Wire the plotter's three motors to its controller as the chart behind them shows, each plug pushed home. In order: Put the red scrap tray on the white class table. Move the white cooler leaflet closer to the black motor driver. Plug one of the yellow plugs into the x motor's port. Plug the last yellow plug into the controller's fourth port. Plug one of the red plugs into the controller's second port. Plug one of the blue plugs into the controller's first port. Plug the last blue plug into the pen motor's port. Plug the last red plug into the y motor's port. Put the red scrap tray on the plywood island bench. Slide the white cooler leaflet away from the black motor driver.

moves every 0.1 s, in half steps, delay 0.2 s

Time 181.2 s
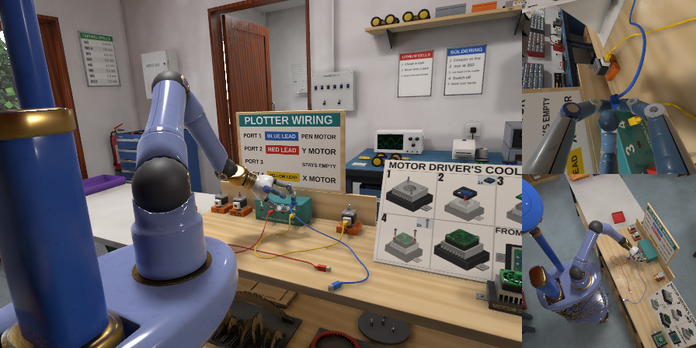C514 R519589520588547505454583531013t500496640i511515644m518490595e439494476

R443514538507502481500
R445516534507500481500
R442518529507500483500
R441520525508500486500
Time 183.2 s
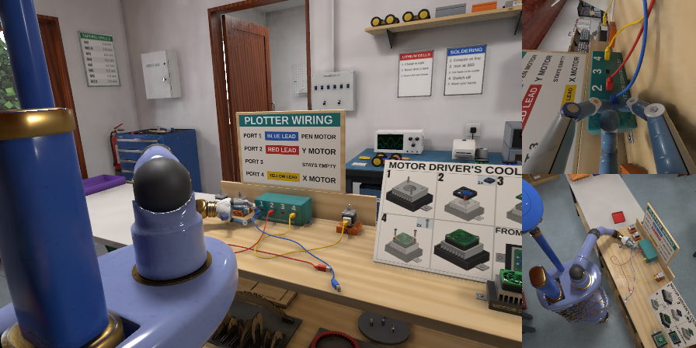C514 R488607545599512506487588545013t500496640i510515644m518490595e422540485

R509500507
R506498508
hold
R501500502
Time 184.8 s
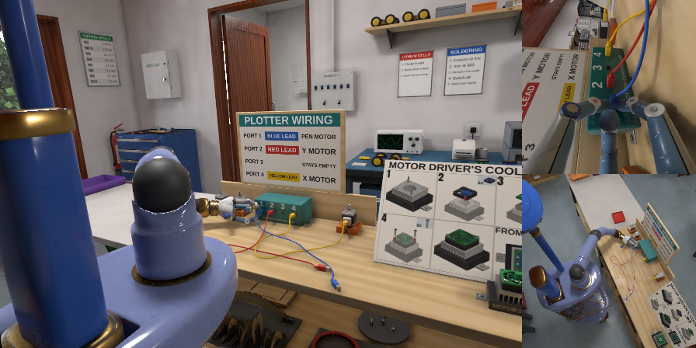C514 R490607548599512506487588545013t500495641i511515644m518490595e425543486

hold
hold
R507500504
hold
R507502506
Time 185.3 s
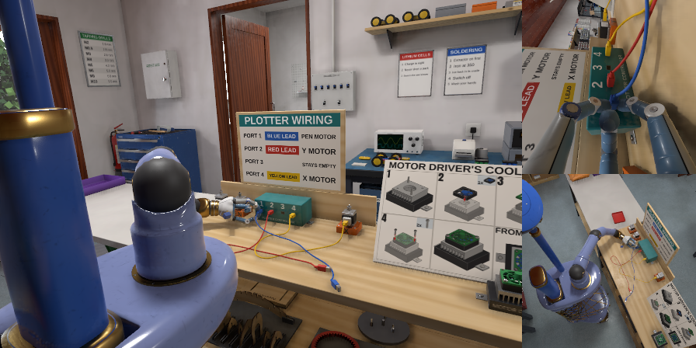C514 R490607548599512506487588545013t500495641i511515644m518490595e425543486

hold
R507500504
hold
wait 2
R508502502
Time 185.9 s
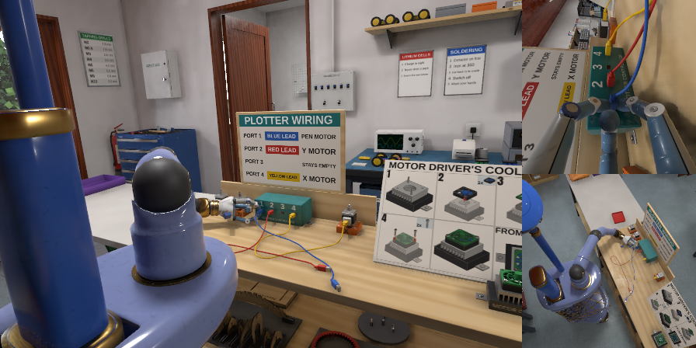C514 R490607549599512506486588545013t500495641i511514644m518490595e425543486

hold
hold
R510500503
hold
hold
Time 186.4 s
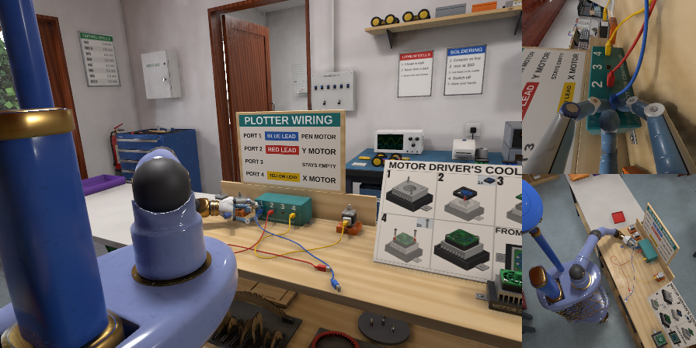C514 R490607549599512506487588545013t500495641i511514644m518490595e425543486

R506502500
R504502499
R503502497
R501500496
R501500496
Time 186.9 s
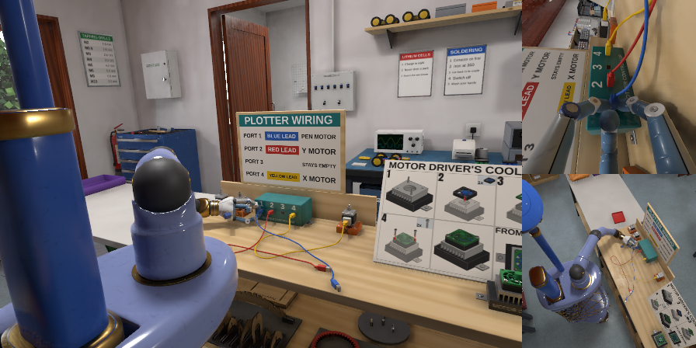C514 R490607549599512506486588545013t500495641i511515644m518490595e425543486

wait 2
R502500499
R502500501
R503500503500494500500
R505500504500486500500
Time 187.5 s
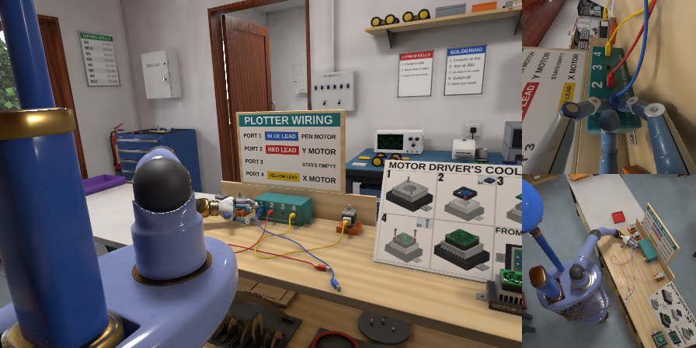C514 R490607548599512507486588545013t500495641i510515644m518490595e425542486

R505500504499470502500
R503500503499458502500
R502500501499452502500
R504500501499450504500
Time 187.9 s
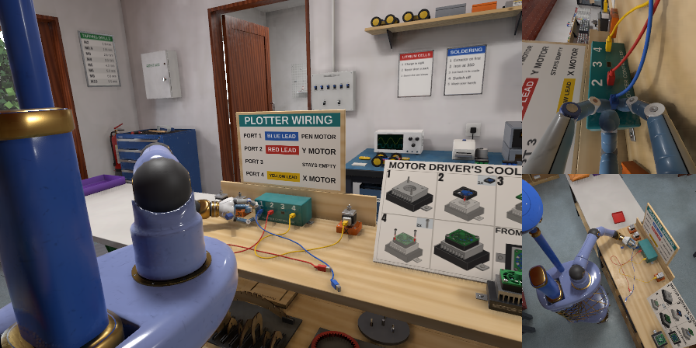C514 R490607549598512517482588543013t500495641i511514644m518490595e421538485

R504500501499450504500
R504500501499452504500
R502502501498460501500
R502502501498470501500
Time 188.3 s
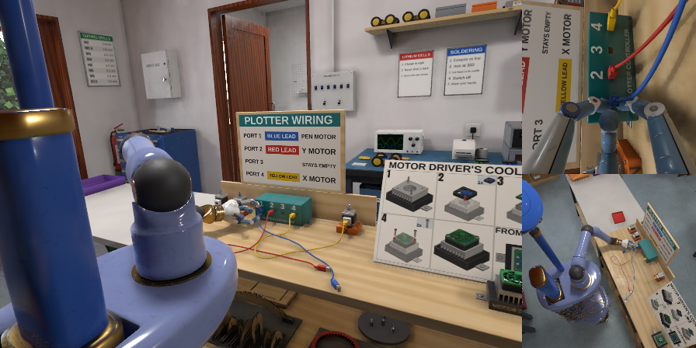C514 R490607549586514550466588534013t500494641i512513644m518490595e410532480

R501502502499482502500
hold
hold
hold
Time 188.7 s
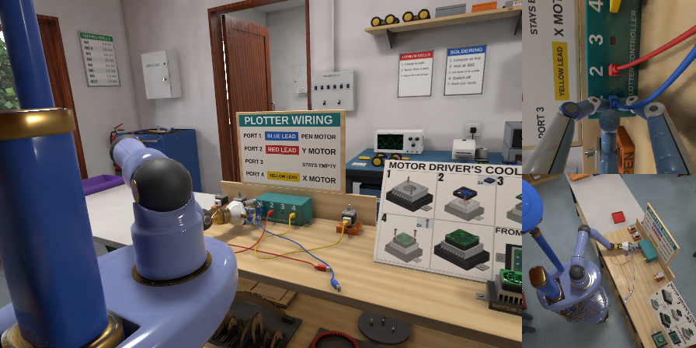C514 R491607548573515567459588525014t500494642i512513644m518490595e406532477

Rt500498500i492490494
hold
Ri492490495
hold
R501498498t500503499
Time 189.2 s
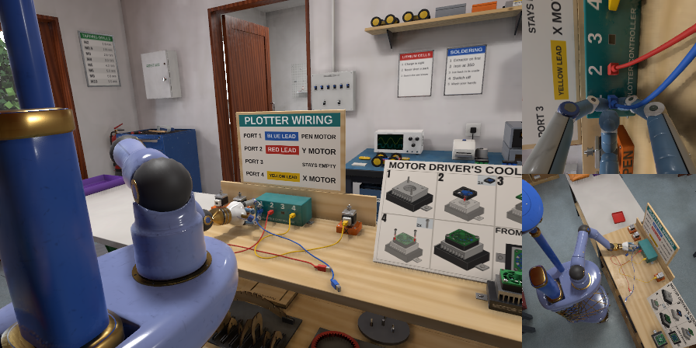C514 R490607549572515567459588525015t500491642i512512644m518490595e406533477

R500498492i495495497
R498498485
R496500478
R494500477
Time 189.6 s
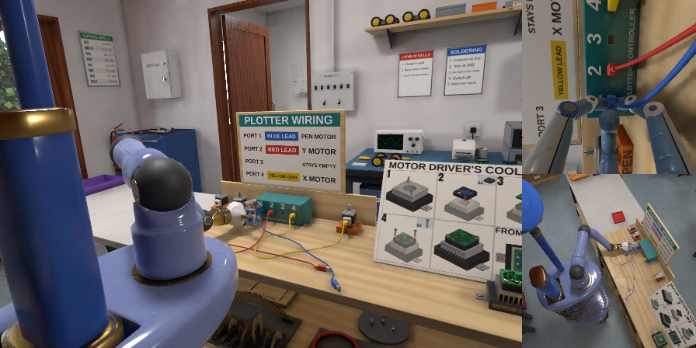C514 R490607548572515568459588525015t500491642i511512644m518490595e405532477

R493500479
Ri497496498
R498500493
hold
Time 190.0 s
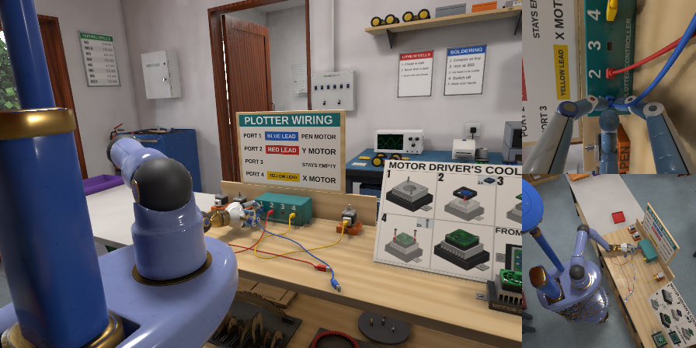C514 R489607544572515568459588525014t500491643i510511643m518490595e404532476

hold
hold
Rt500506496
R500500500t500507495
hold
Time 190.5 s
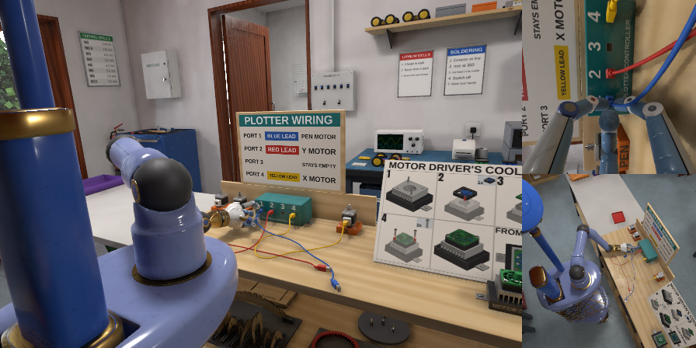C514 R489607544572515568459588525013t500491642i510511643m518490595e404532476

R500500500t500507495i498496498
Rt500507494
Rt500508494
Rt500509494i495491501
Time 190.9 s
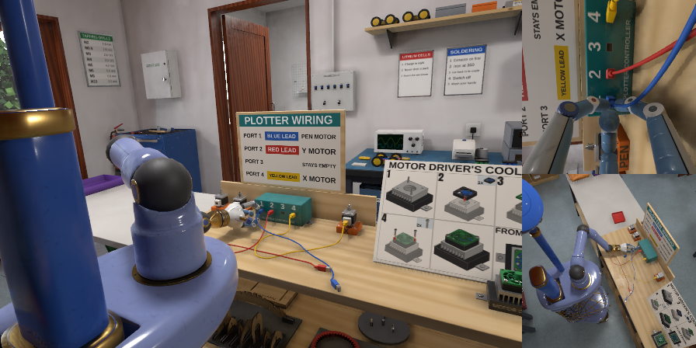C514 R489607544572515567459588525013t500493641i510512643m518490595e404532476

Rt500510493i488486491
hold
Rt500510493
Rt500510492
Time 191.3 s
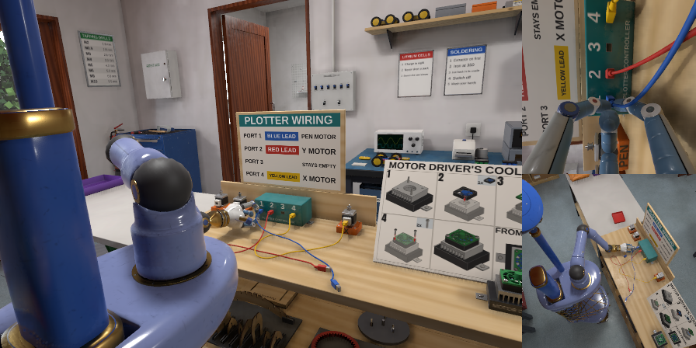C514 R489607543572515567459588525010t500495639i508511644m518490595e404532476

Rt500511492
hold
hold
hold
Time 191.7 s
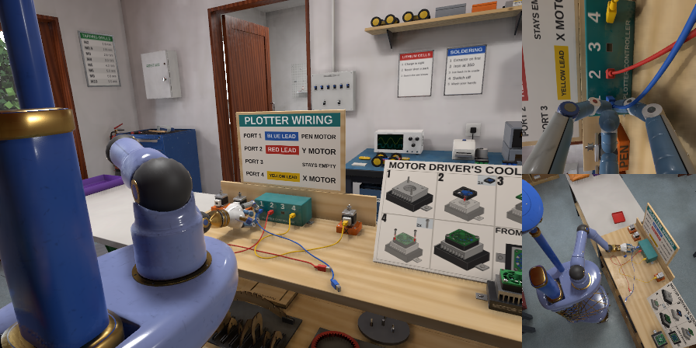C514 R489607544572515567459588525010t500496638i508513643m518490595e404532476

hold
R503500505
R504500509
R504500514
R507500519
R510500524
R513500529t500499503
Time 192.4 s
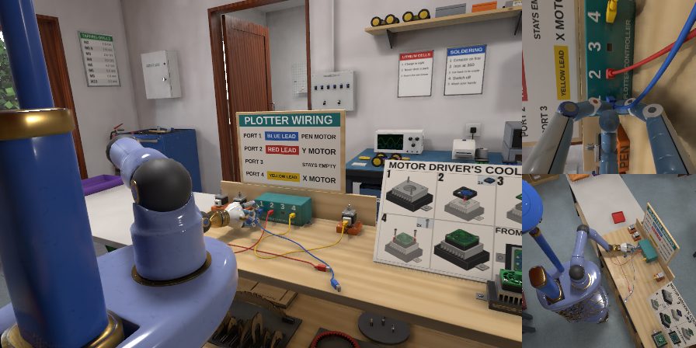C514 R489607544573515567459588525010t500497637i507514643m518490595e404532476

R513502529
R515502529
R513502527t500502502
Rt500504501
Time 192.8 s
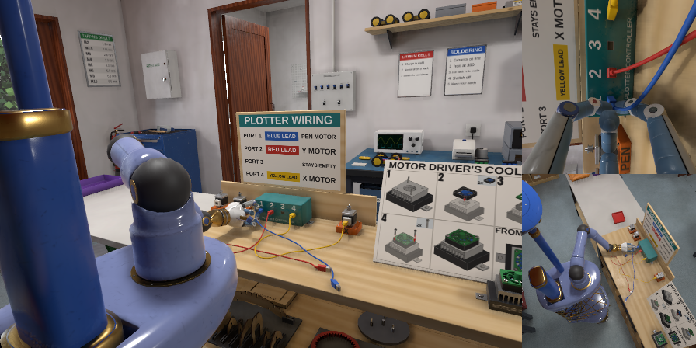C514 R490607545573515567459588525011t500496636i507513642m518490595e405532477

Rt500506500
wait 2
R509502521
R506502514
R502502507
R498502499
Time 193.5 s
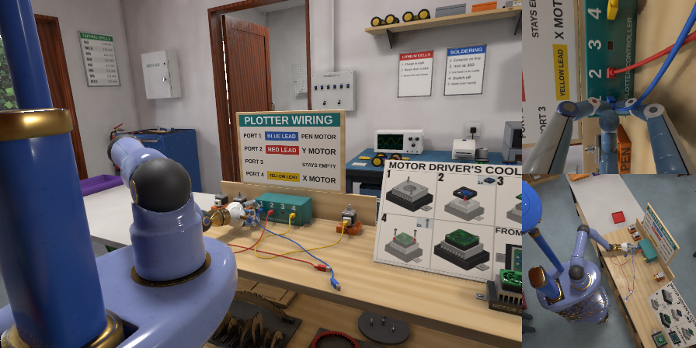C514 R490607545573516567458588524011t500496636i507514642m518490595e405532477

R495502495
R494502492t500501500
Rt500502498
Rt500504496
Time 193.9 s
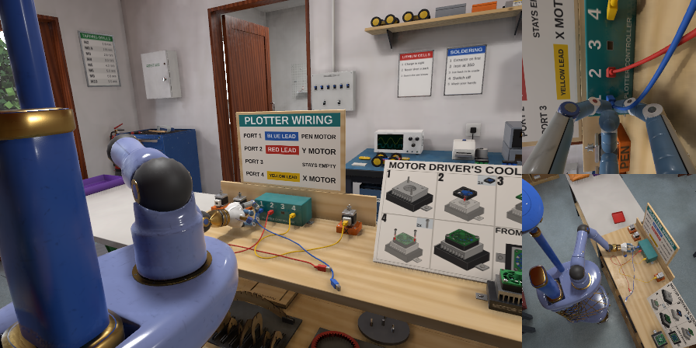C514 R489607545572515568459588525011t500495639i508512643m518490595e404531476

R497498495
Rt500508494
Rt500495498i505502498
Rt500488501i509502499
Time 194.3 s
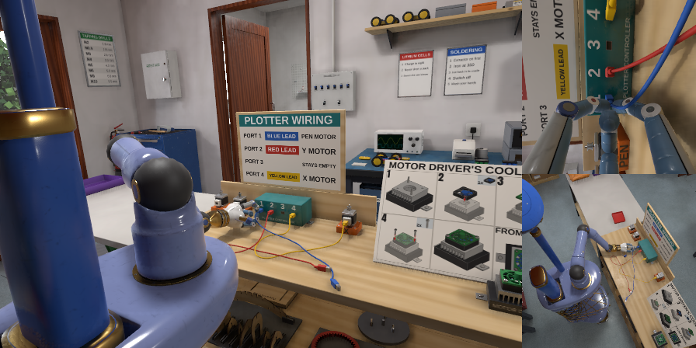C514 R489607544572515568459588525011t500493640i507510643m518490595e404532476

Rt500488501i511498499
Rt500489500i514502503
Rt500493500i508501504
Rt500496500i504500504
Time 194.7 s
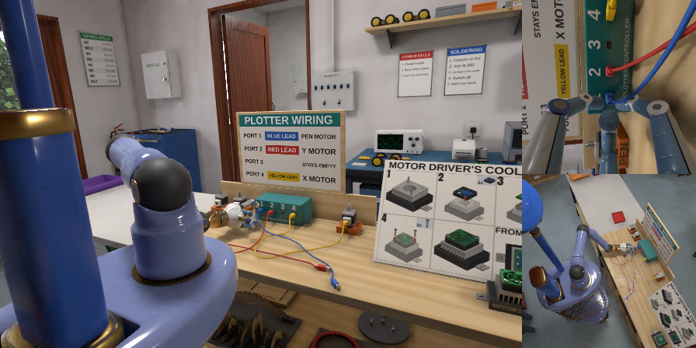C514 R488607544572515568459588525022t500482640i515511642m518490595e403531476

Rt500499501i500499503
Rt500501500
Rt500501500
hold
hold
